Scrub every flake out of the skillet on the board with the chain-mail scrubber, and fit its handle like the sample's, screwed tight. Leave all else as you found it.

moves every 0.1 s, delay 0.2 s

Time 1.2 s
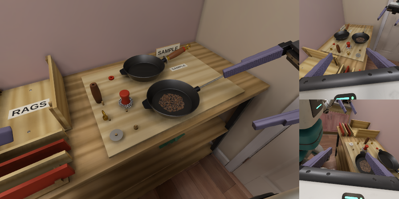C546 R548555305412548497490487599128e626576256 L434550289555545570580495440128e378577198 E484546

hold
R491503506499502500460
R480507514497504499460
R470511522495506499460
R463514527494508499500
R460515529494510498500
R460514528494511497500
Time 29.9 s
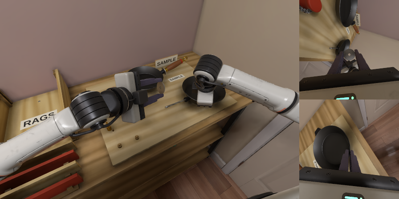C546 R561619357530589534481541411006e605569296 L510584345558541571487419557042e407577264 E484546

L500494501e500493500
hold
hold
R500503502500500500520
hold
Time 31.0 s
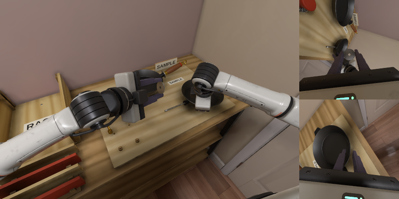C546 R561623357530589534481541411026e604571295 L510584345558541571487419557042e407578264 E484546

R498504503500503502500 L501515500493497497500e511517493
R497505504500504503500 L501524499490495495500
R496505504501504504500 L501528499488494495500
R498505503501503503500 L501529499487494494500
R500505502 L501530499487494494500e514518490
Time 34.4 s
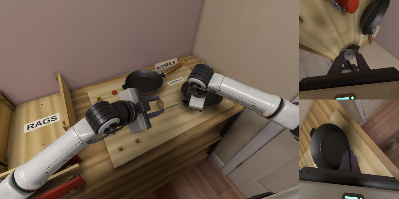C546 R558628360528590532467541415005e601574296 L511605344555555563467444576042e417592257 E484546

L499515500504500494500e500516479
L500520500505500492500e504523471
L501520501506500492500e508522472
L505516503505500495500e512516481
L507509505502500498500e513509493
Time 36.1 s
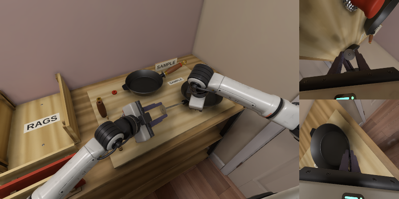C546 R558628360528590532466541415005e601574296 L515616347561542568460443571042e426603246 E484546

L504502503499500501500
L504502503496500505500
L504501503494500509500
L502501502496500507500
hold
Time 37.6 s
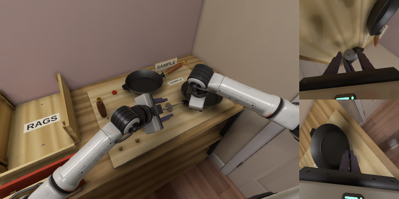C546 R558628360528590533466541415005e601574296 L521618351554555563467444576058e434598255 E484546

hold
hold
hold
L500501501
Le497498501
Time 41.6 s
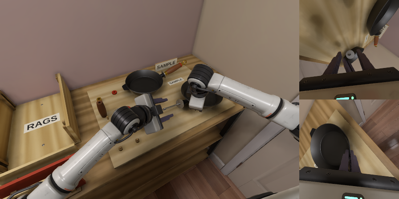C546 R558628360528590533466541415005e601574296 L521618351554555563467444576058e433598256 E484546

hold
hold
hold
hold
hold
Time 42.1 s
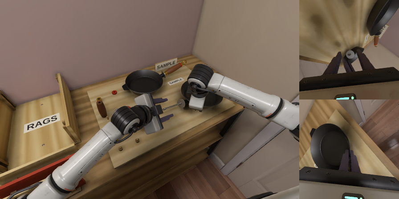C546 R558628360528590533466541415005e601574296 L521618351554555563467444576058e433598256 E484546

hold
hold
hold
hold
hold
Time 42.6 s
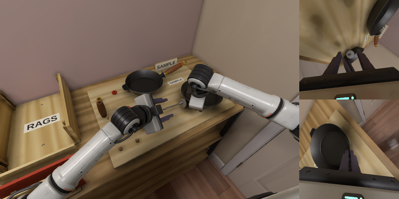C546 R558628360528590533466541415005e601574296 L521618351554555563467444576058e433598256 E484546

L500491493
L499481487500501500480
L492475488501504504500
L484473494501507509500
L478478502500510513500
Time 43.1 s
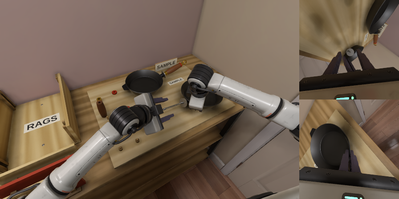C546 R558628360528590533466541415005e601574296 L520613347555556563469444577058e431597256 E484546

L474486508500511514500
L470493511501512514500e478471520
L469497512501512515500
L468500512501511515500
L467502512501511514500
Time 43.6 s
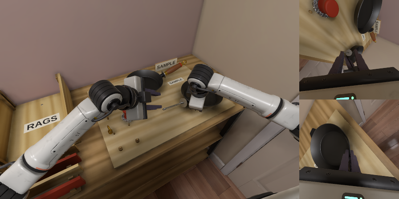C546 R559628360528590533466541415005e601574296 L507604350551568554499438579038e420583267 E484546

L467503512501512514500
L467502513501512515500
L467502513501512515500
L466502512501511515500
L466501512501511515500
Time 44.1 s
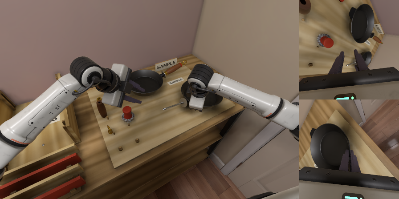C546 R558628360528590533466541415005e601574296 L489605357541579545533441574038e414571272 E484546

L467501513501511515500
L467502513501511515500
L466501513501512515500
L466502512501512515500
L468503512501511515500
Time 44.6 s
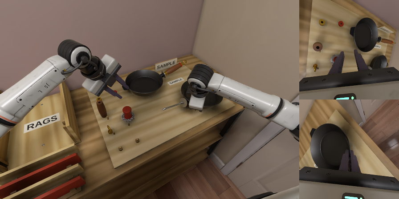C546 R558628360528590533466541415005e601574296 L470606363526588539564454562038e412561276 E484546

L469506512501511515500
L470509512501512515500
L471513511501511515500
L474515511501511515500
L476518510501512515500
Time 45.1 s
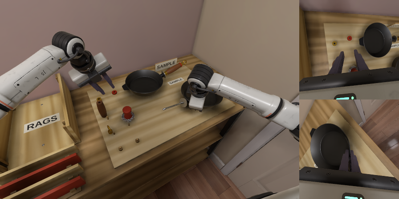C546 R558628360528590533466541415005e601574296 L452609370509593537586474544038e414555278 E484546

L477520509502511514500
L480520508502509512500
L486518506501508510500
L493510503
L498503501500501502500
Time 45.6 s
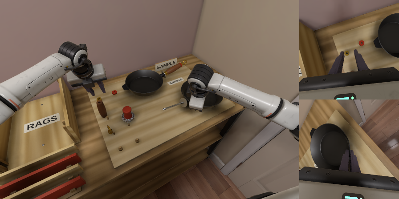C546 R559628360528590533466541415005e601574296 L440619375493592539597497525038e417556279 E484546

hold
hold
L500508500
L500516499
L500519499500499499500
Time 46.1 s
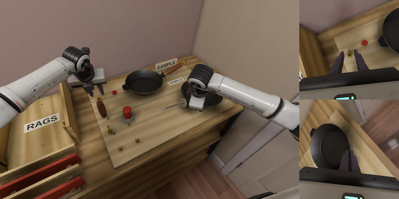C546 R558628360528590533466541415005e601574296 L439621376491592539597500523038e418557279 E484546

L500518500
L500515500
L501511500
hold
L500501500
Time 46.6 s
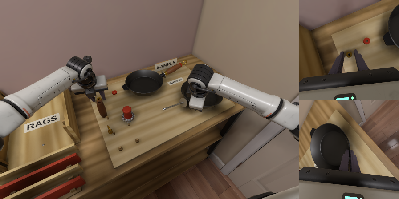C546 R558628360528590533466541415005e601574296 L439630375491592539597500524038e419561279 E484546

L500500500
hold
hold
hold
L500500500500500500462
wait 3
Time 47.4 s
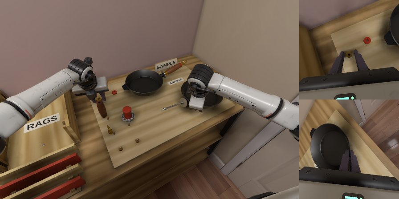C546 R558628360528590533466541415005e601574296 L439631375491592539597500523038e419561279 E484546

hold
hold
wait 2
L500489500
L502477499500498498500
L508472497499494493500
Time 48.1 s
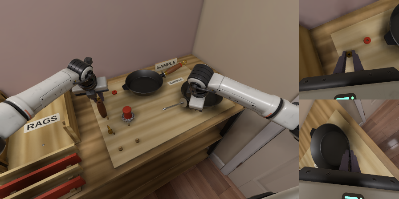C546 R558628360528590533466541415005e601574296 L439630375491592539597500524022e419560279 E484546

L513474494498491488500
L515475493498489486500
L517477492498488486500
L519482491498488485500
L521486490498488485500
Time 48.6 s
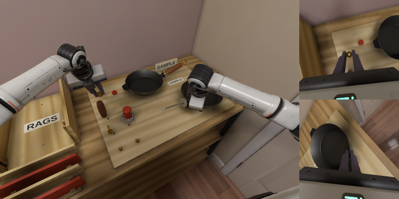C546 R559628360528590533466541415005e601574296 L445616372502593536591483538022e414556278 E484546

L523491488498488485500
L525494488498488486500
L527497487498488485500
L528499487498489485500
L528500487498489485500
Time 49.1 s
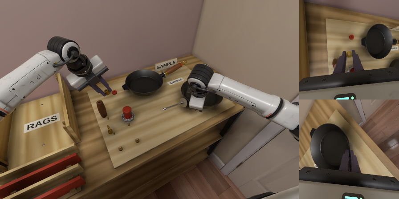C546 R559628360528590532466541415005e601574296 L457610366520591536572462558022e410561275 E484546

L529499487498488486500
L528499487498488486500
L527499487498488485500
L527499487498488485500
L528499487498489485500
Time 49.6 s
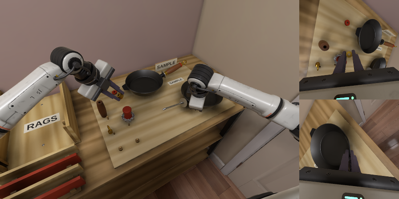C546 R558628360528590532466541415005e601574296 L473609358536585539544448573022e408570270 E484546

L528498488498489485500
L527498488498488485500
L527498488498488486500
L527499488498488486500
L527499488498489485500
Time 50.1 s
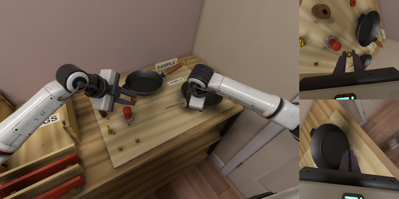C546 R559628360528590532466541415005e601574296 L488608351549574546510443581022e409580264 E484546

L527500488499489485500
L525504489499488485500
L523509490498488485500
L523513492498489486500
L522514495499490488500
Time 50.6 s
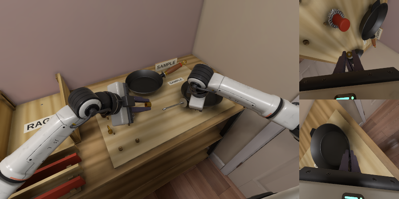C546 R558628360528590532466541415005e601574296 L502609345557561556475448582022e416594254 E484546

L520512501499493492500
L516509505499497496500
L509505504
hold
hold
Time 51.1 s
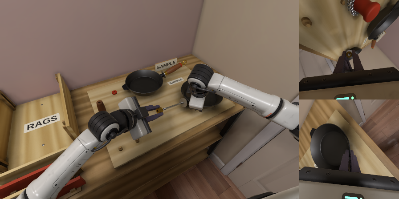C546 R558628360528590532466541415005e601574296 L512615344558553562457455579022e425601249 E484546

L500500500
hold
L501501502501499500500
L502501503
L504502503
L505502504
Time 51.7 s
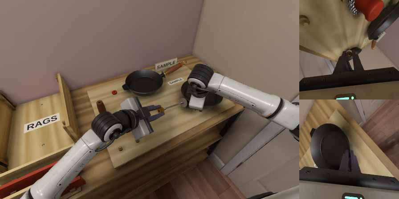C546 R558628360528590532466541415005e601574296 L513615345558552563457454578022e426601249 E484546

L505502504
L505503504
L505502503
L504502503499500501500
L504502503498500502500
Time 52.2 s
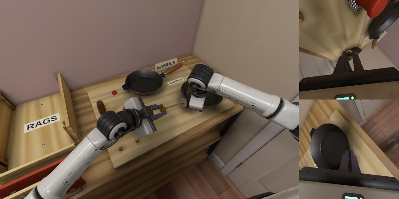C546 R558628360528590532466541415005e601574296 L516616347558552563457454578022e429601250 E484546

L504501503498500504500
hold
hold
hold
L503500502499500501500
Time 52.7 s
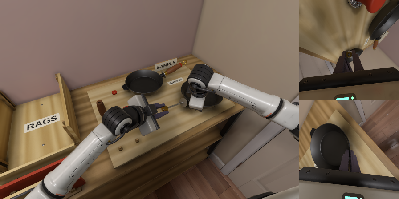C546 R558628360528590532466541415005e601574296 L517617348555556562459454579022e431600253 E484546

L506501504
L507502505499500501500
L506503505499500500517
L504502503
hold
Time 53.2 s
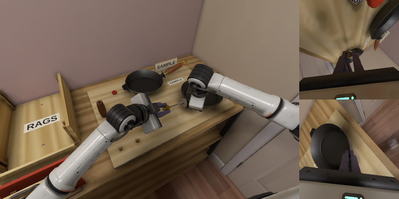C546 R558628360528590532466541415005e601574296 L520618350555558561459455580022e434599255 E484546

hold
hold
hold
hold
hold
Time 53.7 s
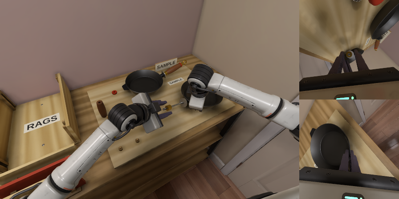C546 R559628360528590532466541415005e601574296 L520618350555558561459455580039e434599255 E484546

hold
hold
hold
hold
hold
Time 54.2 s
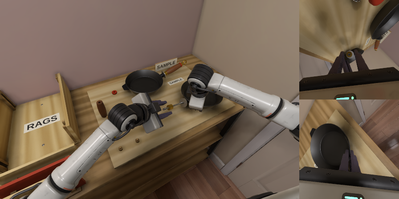C546 R559628360528590532466541415005e601574296 L520618350555558561459455580039e434599255 E484546

hold
hold
hold
hold
hold
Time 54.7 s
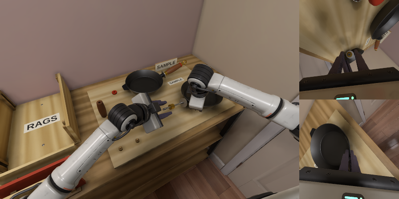C546 R559628360528590532466541415005e601574296 L520618350555558561459455580039e434599255 E484546

hold
hold
hold
hold
hold
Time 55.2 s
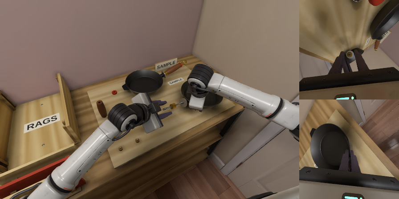C546 R559628360528590532466541415005e601574296 L520618350555558561459455580039e434599255 E484546

hold
hold
hold
hold
hold
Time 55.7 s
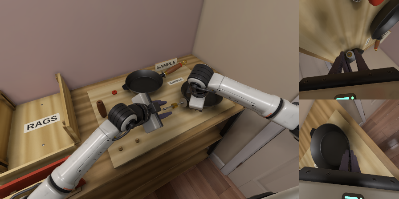C546 R559628360528590532466541415005e601574296 L520618350555558561459455580039e434599255 E484546

hold
hold
hold
hold
hold
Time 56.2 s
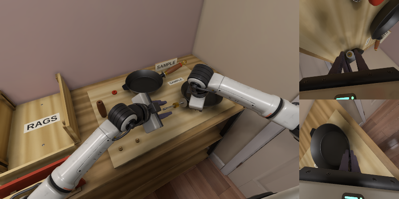C546 R559628360528590532466541415005e601574296 L520618350555558561459455580039e434599255 E484546

hold
hold
hold
hold
L500490495
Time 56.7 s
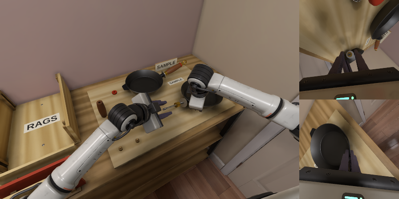C546 R559628360528590532466541415005e601574296 L520618350555558561459455580039e434599255 E484546

L499480489500500501508
L495475488501503504500
L492474490502507507500e485486514
L489477495502510510500
L487482499502512512500
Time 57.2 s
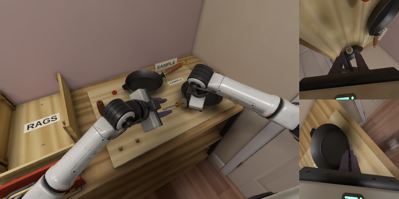C546 R559628360528590532466541415005e601574296 L518607345554560559466452581047e431596258 E484546

L485486501502513513500
L483490501502513513500
L481493501503513513500
L480496502503512513500
L478499503502512513500
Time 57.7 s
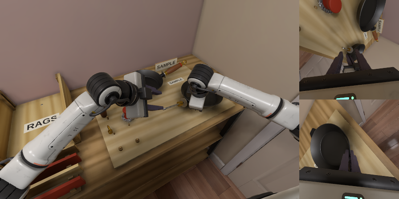C546 R559628360528590533466541415005e601574296 L509600345552570549498443582047e422584267 E484546

L477501502502513513500
L476502502503513513500
L477502503503512513500
L476502503502512513500
L476501502502512513500
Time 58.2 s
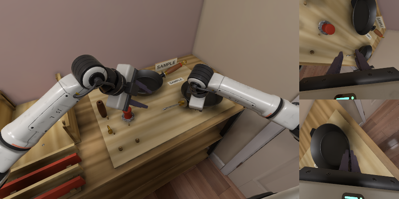C546 R559628360528590533466541415005e601574296 L496600346544579542532443575047e416575271 E484546

L476501502502512513500
L476501503503512513500
L476501503503512513500
L476501503502512513500
L476501503502512513500
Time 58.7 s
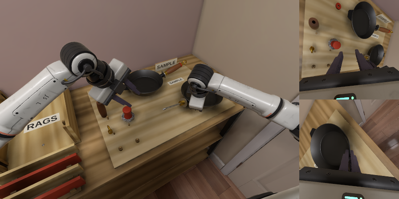C546 R559628360528590533466541415005e601574296 L483601348532587537561451562047e411567272 E484546

L476501503503513513500
L476501503503513513500
L476501504502512513500
L476501504502512513500
L476500504503512513500
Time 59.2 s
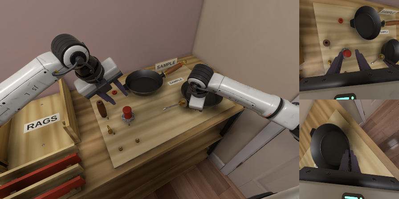C546 R559628360528590533466541415005e601574296 L469601349519592535585467542047e407561273 E484546

L476502503503512513500
L476503504503512513500
L476505504502512513500
L477505504502512512500
L481505503502511511500
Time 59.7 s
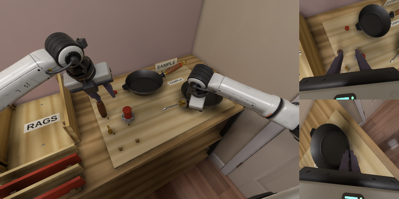C546 R559628360528590533466541415005e601574296 L456603352504593538597488519047e403556272 E484546

L485505502502508509500
L492503502501504505500
hold
hold
L500500500
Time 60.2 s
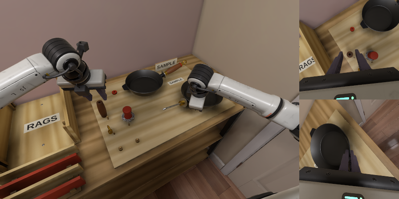C546 R559628360528590533466541415005e601574296 L449605353497592540600501506047e401555271 E484546

L500501500
L500508500
L500516500
L500523500
L500526501
L501525500500499499500
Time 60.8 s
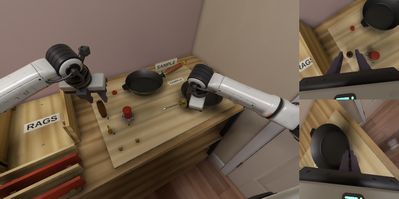C546 R559628360528590533466541415005e601574296 L449611353497592540600500506047e401558270 E484546

L501521500
L500516500
L500511501
L500506500
hold
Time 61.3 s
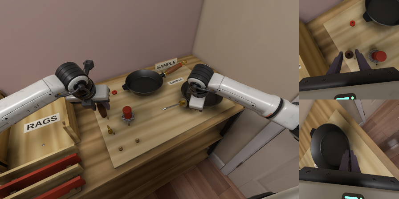C546 R559628360528590533466541415005e601574296 L449621353497592540600500507047e402563269 E484546

L500500500
hold
L500500500500500500460
L500500500500500500460
L500500500500500500460
hold
L500500500500500500470
hold
